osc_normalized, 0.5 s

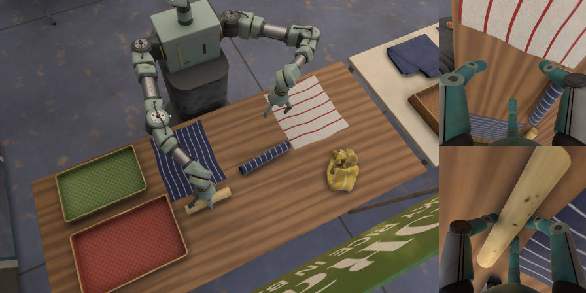R 718 -202 24, 19 0 -98, -98 -1 -19, 46, tips 0 -36 146, 22 18 144, -22 18 144. L 463 264 119, 0 0 -100, 65 76 0, 99, tips 0 58 147, 50 -29 147, -50 -29 147. Base. Camera 933 -242 1203, -34 16 -93, 41 91 1

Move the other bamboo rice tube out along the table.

[-0.021, 0.002, 0.099, 0.000, 0.000, 0.000, 0.60, 0.000, 0.013, -0.001, -0.015, -0.009, -0.002, 0.009, -0.003, -0.001, 0.000, 0.000, 0.000, 0.000, 0.000, 0.000, -0.41, 0.000, 0.000, 0.000, 0.000, 0.000, 0.000, 0.000, 0.000, 0.000, 0.000, 0.000, 0.000]
